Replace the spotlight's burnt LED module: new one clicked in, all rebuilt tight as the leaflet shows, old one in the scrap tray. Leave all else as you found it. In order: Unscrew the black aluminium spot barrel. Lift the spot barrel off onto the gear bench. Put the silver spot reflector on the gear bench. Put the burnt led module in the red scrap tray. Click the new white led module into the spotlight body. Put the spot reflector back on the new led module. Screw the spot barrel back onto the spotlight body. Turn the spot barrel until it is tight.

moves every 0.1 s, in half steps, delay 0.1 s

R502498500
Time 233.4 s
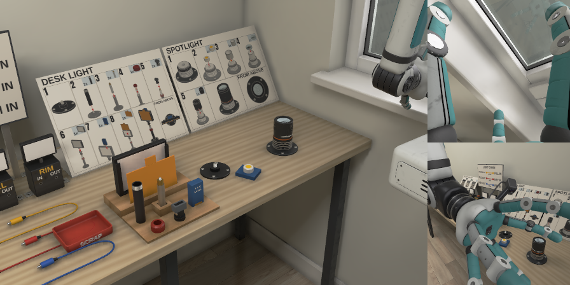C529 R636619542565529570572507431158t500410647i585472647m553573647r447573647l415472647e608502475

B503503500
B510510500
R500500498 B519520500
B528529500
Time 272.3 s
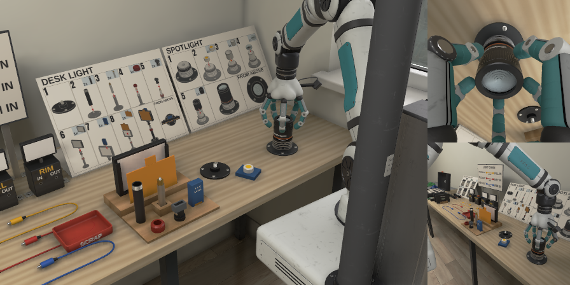C529 R549669583500600500421500439070t500457646i541487646m525535646r474535646l459486646e566555496

R502498498500604500500
R500498498500602500500
R500498500500602498500
R502498500500604498500
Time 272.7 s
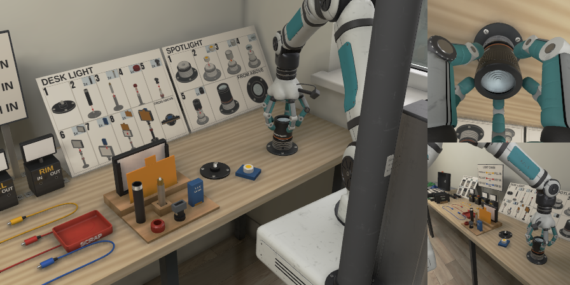C529 R549669583500600500401500512070t500457646i541487646m525535646r474535646l459487646e566555495

R502498498500604500500
R502498498500604500500
R502498500500604500500
R502498500500604500500
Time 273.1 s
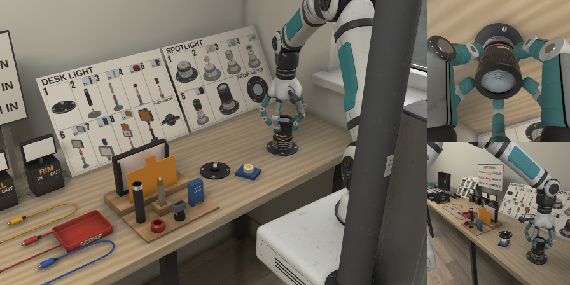C529 R549668583501600500438501579070t500457646i541487646m525535646r474535646l459487646e566555496

R502498498500604500500
R500498498500602500500
R500498498500602500500
R502498498500604500500
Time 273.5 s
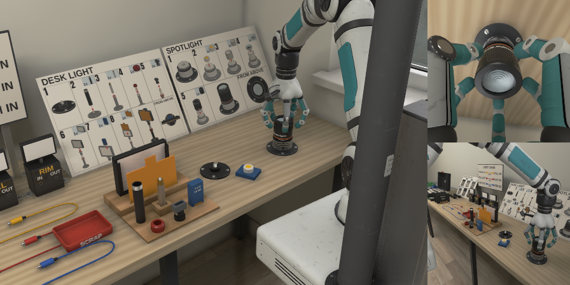C529 R549668583500600499511501599070t500457646i541487646m525535646r474535646l459487646e566556496

R502498498500604500500
R502498500502604500500
R502498500502604500500
R500498498500604500500
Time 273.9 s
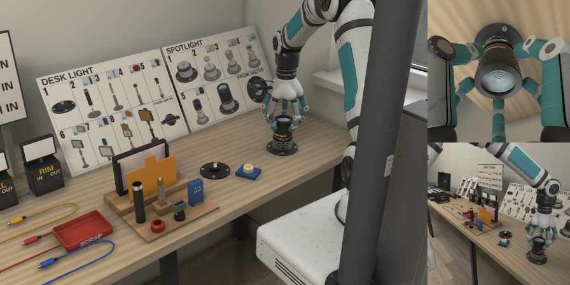C529 R550668583500600500578500562070t500457646i541487646m525535646r474535646l459487646e566555496

R500498498500602500500
R502498498500602500500
R502498498500604500500
R502498500500604500500
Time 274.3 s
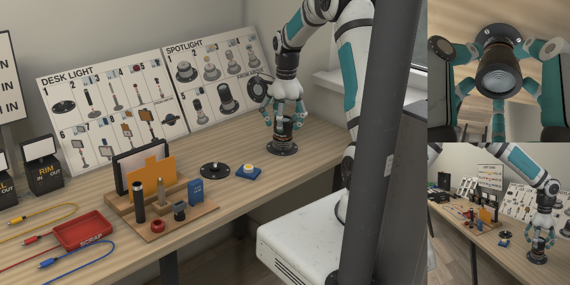C529 R550668583500600500599500489070t500457646i541487646m525535646r474535646l459487646e566555496

R500498500500604500500
R500498498500604500500
R502498498500602500500
R502498498500576498500
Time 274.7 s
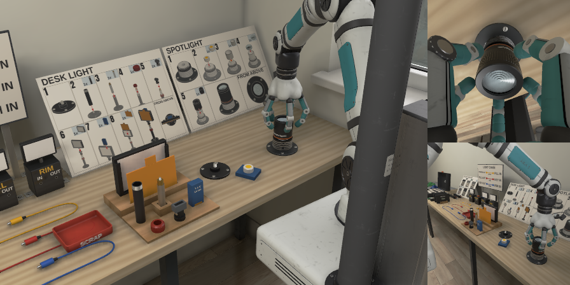C529 R549668583499600500563500422070t500457646i541487646m525535646r474535646l459487646e566555496

R502498500500534498500
hold
hold
Ri501500500m501501500
Rt500503500i498501500m499498500r502498500l503501500
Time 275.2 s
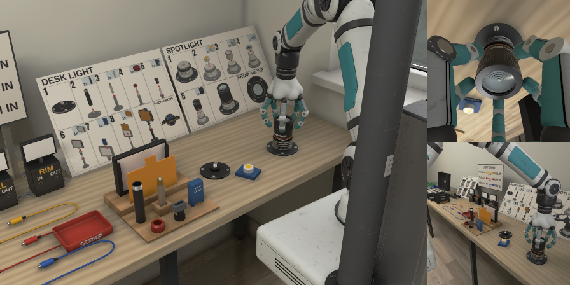C529 R550668583500600500542500409070t500457646i541487646m525535646r474535646l459487646e566555496

Rt500506500i494502500m496495500r504495500l506502500
Rt500509500i491503500m494492500r506492500l509503500
R500498498502496502500t500502499i497501499m498497499r502497499l504501499
R500498498502480502500t500511496i485505495m491488495r510487494l515505494
R502498498500460500500t500520492i474508488m484478488r517477487l527509487
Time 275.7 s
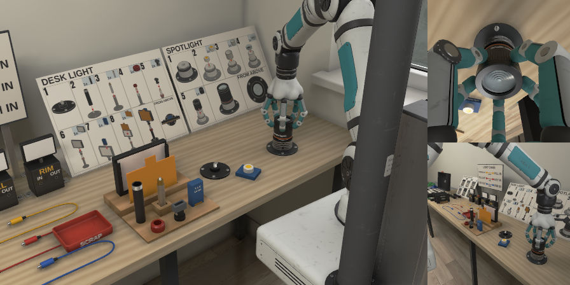C529 R549668583500600500543500410057t500464646i535489646m522530646r478529646l466489646e566555495

R502498500500432500500t500525489i466511482m480471482r521472482l533511482
R502496500500408500500l532511482
R502496500500398500500
R502496500500396500500
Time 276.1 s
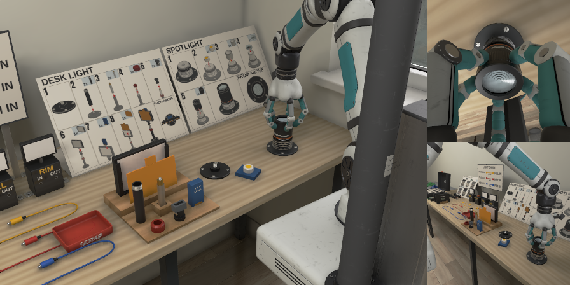C529 R549669583500600500580500440052t500466645i533490645m520528645r479527645l468489645e566555495

R502496500500396500500i468510483
R502496500500396500500
R500496500500396500500
R500496500500396500500
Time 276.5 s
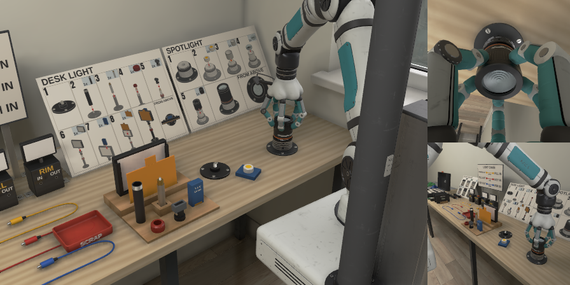C529 R550669583500600500599500514052t500466645i533489645m519528645r479527645l468489645e566555496

R500496500500396500500
R500496500500396500500
R500496500500396500500
R500496500500396500500
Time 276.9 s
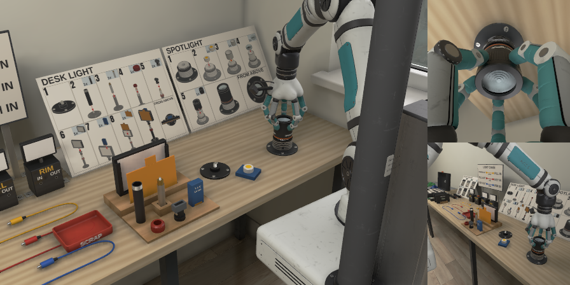C529 R550669583500600500560500580052t500466645i533489645m519528645r479527645l468489645e566555496

R500496500500396500500
R500496500500396500500
R500496500500396500500
R500496500500396500500
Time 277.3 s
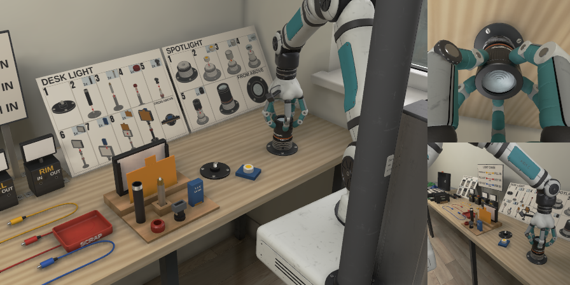C529 R550669583500600500487500599052t500466645i533489645m519528645r479527645l468489645e566555496

R500496500500396500500m483471482r521474482l531512482
R500496498500398500500
R500496498500398502500
R500496498500396502500
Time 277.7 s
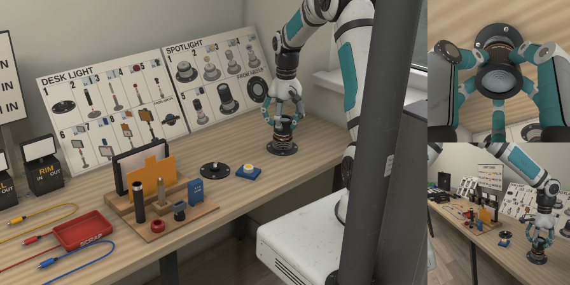C529 R550668583501600500421501561052t500466645i533489645m520528645r480527645l468490645e566555496

R500496498500396500500
R500496498500396500500
R500496498500396500500
R500494498500396500500
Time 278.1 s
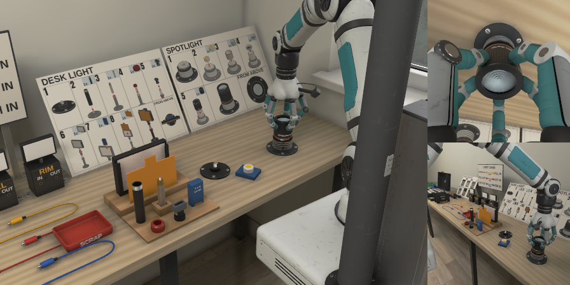C529 R550668583500600500401500487052t500466645i533489645m520528645r480527645l468490645e566555496

R502494498500396502500i468512482r520474483l531511483
R502496498500396502500
R502496498500398500500
R500496498500428500500
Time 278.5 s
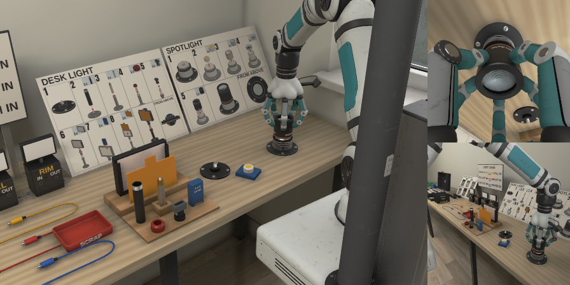C529 R549668583500600500439500421052t500466645i533489645m521528645r481527645l468490645e566555495

R502496500500470500500
R502498500
R502498498500500500500
hold
